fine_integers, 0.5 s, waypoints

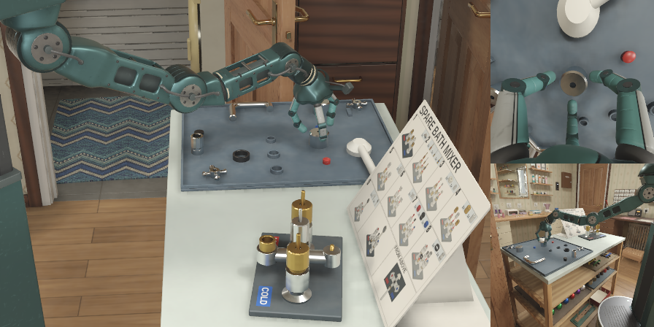R 731 -187 55, 19 -6 -98, -97 13 -20, 62, tips 0 -39 153, 34 20 152, -34 20 153. Base. Camera -717 -1299 956, 64 60 -48, 68 -73 -1
73081,-18717,5505,-19808,22806,-2588,6231,0,-3915,15268,3446,1990,15247,-3414,1971,15279,0,0,0

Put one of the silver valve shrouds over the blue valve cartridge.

73081,-18717,3505,-19703,22872,-2716,6229,0,-3936,15271,3553,2074,15201,-3342,1921,15194,-1,0,4
